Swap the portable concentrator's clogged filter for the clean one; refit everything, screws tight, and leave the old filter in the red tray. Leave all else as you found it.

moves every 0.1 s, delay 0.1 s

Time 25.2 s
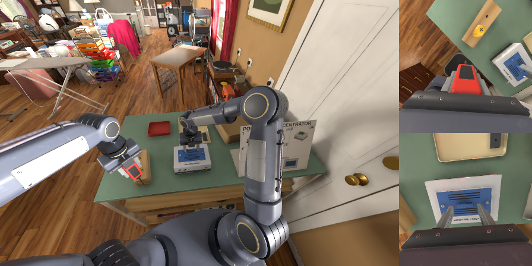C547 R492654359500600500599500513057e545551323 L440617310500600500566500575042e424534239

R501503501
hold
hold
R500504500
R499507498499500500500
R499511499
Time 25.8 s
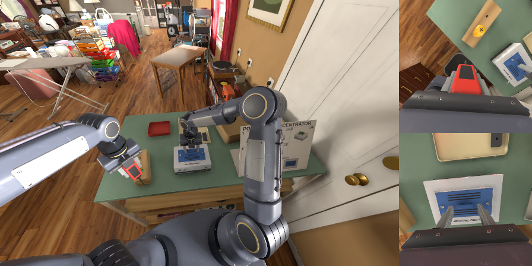C547 R491656358500600500599500513057e544552324 L440617310500600500566500575042e424534239

R500513500
R501513501
R501511501
R501509502
R501506502
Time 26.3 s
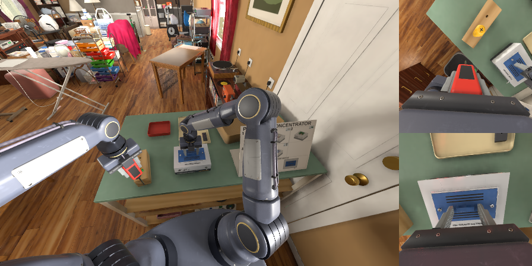C547 R491662358500600499599500513057e543554326 L440617310500600500566500575042e424534239

hold
hold
hold
R501501501500500500475
hold
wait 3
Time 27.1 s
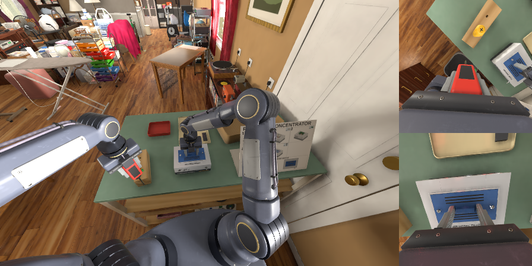C547 R491662358500600500599500513044e543554326 L440617310500600500566500575042e424534239

hold
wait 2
R500499501
R500497501
R501496502
R501497502
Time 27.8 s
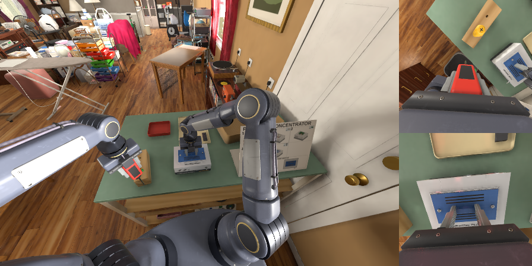C547 R491661358500600500599500513043e543554325 L440617310500600500566500575042e424534239

hold
R500500501
hold
hold
R501497501
R501492501
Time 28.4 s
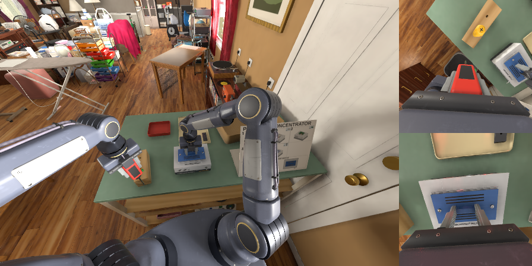C547 R491660358500600500599500513043e543553325 L440617310500600500566500575042e424534239

R501487501
R501485502
R502484505500497500500
R504487509500494500500
R506492515500489500500e507503504
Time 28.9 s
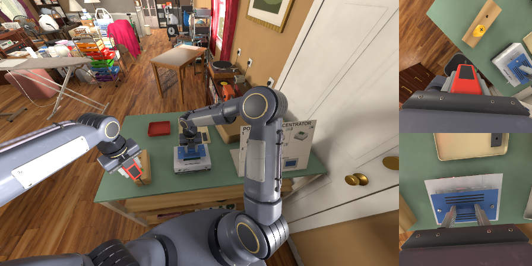C547 R492652359500600500599500516043e546551322 L440617310500600500566500575042e424534240

R507499520500484500500e507508509
R508502522499482500500e504509509
R508503523500481500500e503509509
R509503523500481500500e503508509 L501499501
R509503523500482500500e503509508
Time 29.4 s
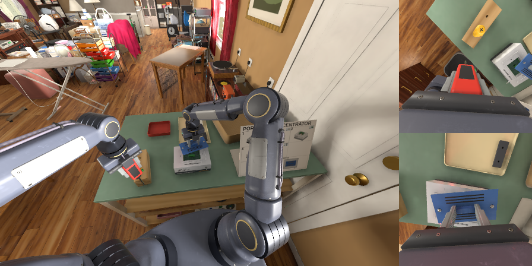C547 R495651369500600500589500545043e550556328 L440617310500600500566500575042e424534239

R509503523500482500500
R509502523501482500500
R509502523501481500500
R508503523500481500500
R509503523500481500500
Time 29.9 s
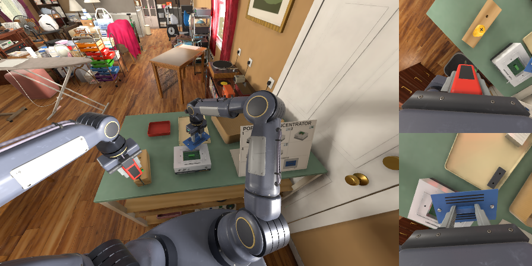C547 R500652381500600500569500572043e552562333 L440617310500600500566500575042e424534239

R508502523500482500500
R509503522500482500500
R508503523500481500500
R508503523500481500500
R509502524500482500500
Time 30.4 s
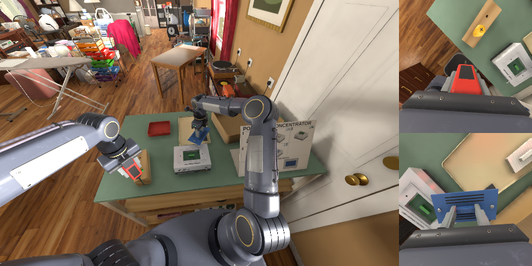C547 R503653392500600500541500591043e553569338 L440617310500600500566500575042e424534239

R509503524501482500500
R509503523501481500500
R508502522500481500500
R508503523500482500500
R507503520500485500500
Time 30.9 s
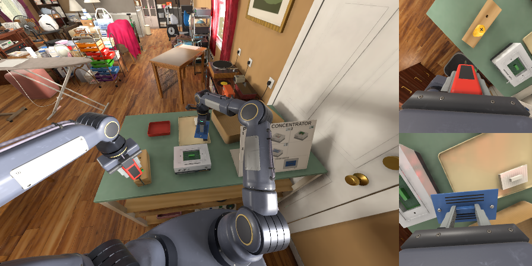C547 R508653403500600500507500600043e552578343 L440617310500600500566500575042e424534239

R506502517500487500500
R504502512500491500500
R503502508500494500500
R502503504
R501505502
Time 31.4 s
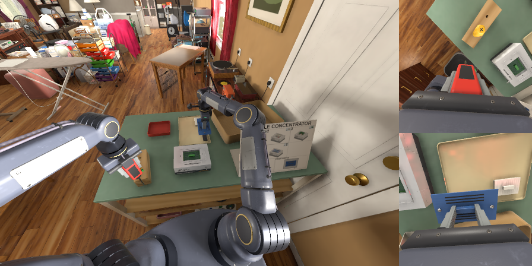C547 R510654410500600500489500599043e550582345 L440617310500600500566500575042e424534239

hold
R501504502
hold
hold
R500501501
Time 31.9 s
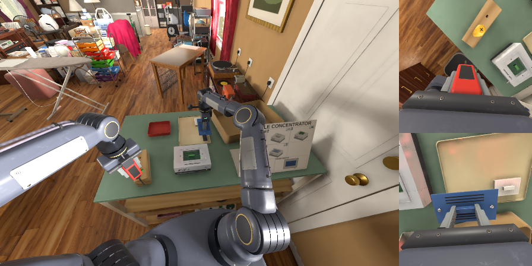C547 R510655410500600500489500599043e550583345 L440617310500600500566500575042e424534239

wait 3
R503509503500499500500
R504518504
R505532504500499500500
R504541504500499500500
R503540503500499500500
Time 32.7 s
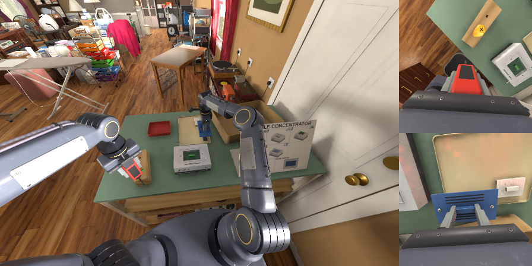C547 R511665411500600500487500599043e550588347 L440617310500600500566500575042e424534239

R502532503e500514505
R501522502e500509503
R500515502e499505501
R501509501e500501500
R501505502
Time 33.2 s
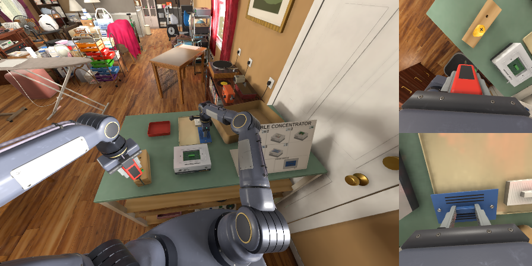C547 R511678411500600500487500599043e551594349 L440617310500600500566500575042e424534239

R501503502
hold
R500501501
hold
R500501501500500500514
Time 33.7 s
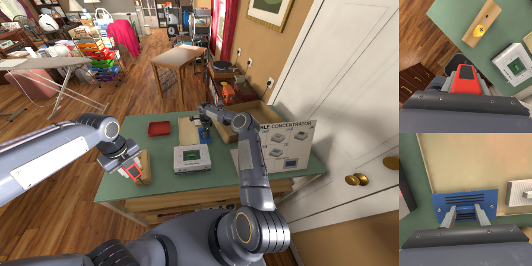C547 R511678411500600500487500599043e551595349 L440617310500600500566500575042e424534239

hold
hold
R501502502
hold
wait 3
R500488501
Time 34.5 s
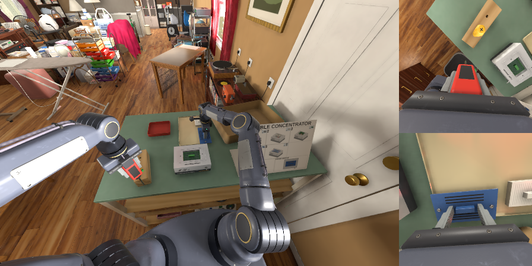C547 R511679411500600500487500599057e550595349 L440617310500600500566500575042e424534239

R500473501
R500460499
R499455496500501500500
R497464491500506500500
R495478487499511500500
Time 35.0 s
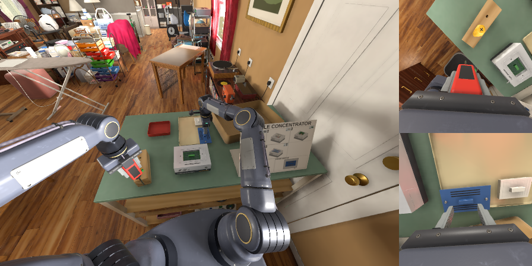C547 R511661409500600501488499599057e552583345 L440617310500600500566500575042e424534239

R495490485499515500500
R494494485500517500500
R493497483500518500500
R493500482499518500500
R493501480499518500500
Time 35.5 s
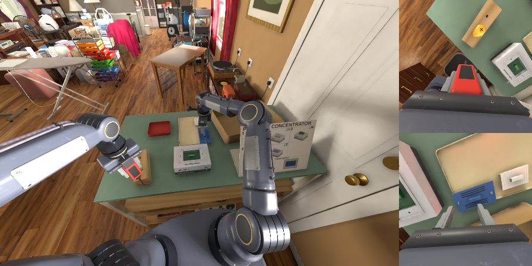C547 R507656400501600501518499598057e553574341 L440617310500600500566500575042e424534239

R493501480500518501500
R492501480500518501500e500486492
R493501480499518500500
R493501481499518500500
R493501480500518500500
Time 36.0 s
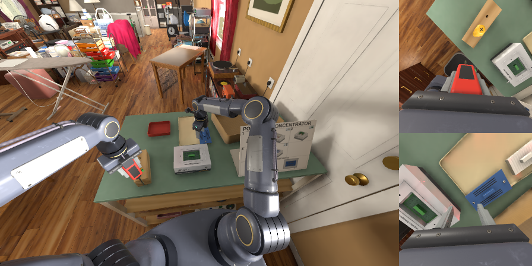C547 R503655389501600500549500587057e553567337 L440617310500600500566500575042e424534239

R492501480500518500500
R493501480500518500500
R493501480499518501500
R493501481499518501500
R492501481500518500500
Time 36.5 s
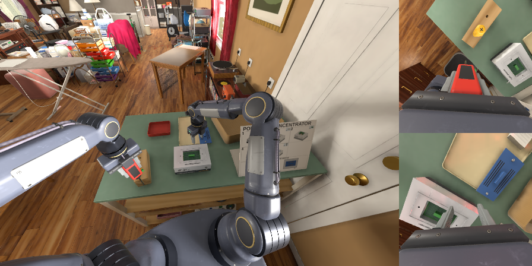C547 R499656377500600500576500565057e551560332 L440617310500600500566500575042e424534239

R492501480500518500500
R492500479500518500500
R493500480499517500500
R493501481499518500500
R493501481500518501500
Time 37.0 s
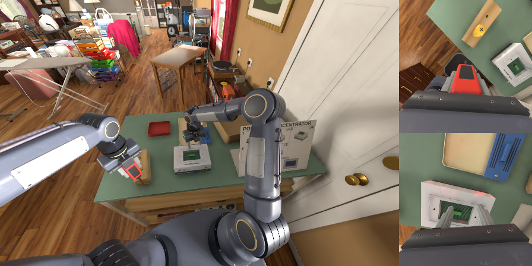C547 R495655366500600500593500537057e547555327 L440617310500600500566500575042e424534239

R494501482500516500500
R495501486500512500500
R496501491500509500500
R498502496499505500500
R500507498499502500500
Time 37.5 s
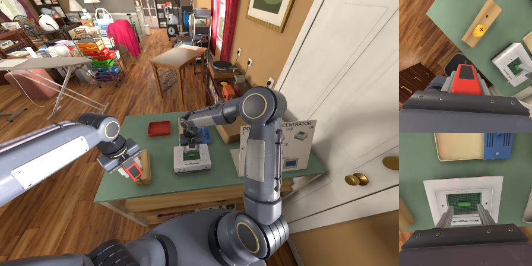C547 R492655358500600501599500514057e544551323 L440617310500600500566500575042e424534239

R501511500
R501511501
R501508502e499503503
hold
hold
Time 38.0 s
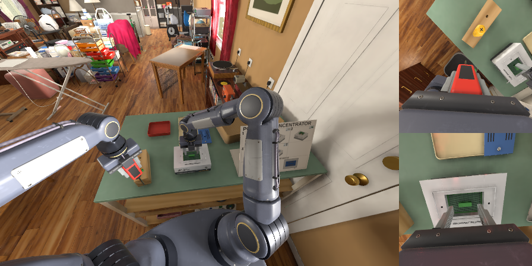C547 R492659358500600500599500513057e544553325 L440617310500600500566500575042e424534239

R500501501
hold
hold
hold
R500509501
